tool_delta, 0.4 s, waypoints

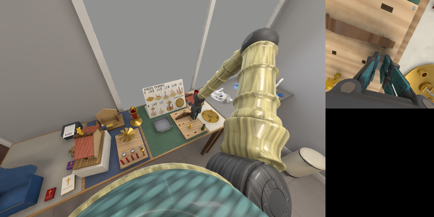R 297 803 674, -1 100 -1, 89 1 45, 13. Base. Camera 826, 0 72 70, 100 0 0

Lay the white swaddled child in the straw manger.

R502484429500500500487 B500500500
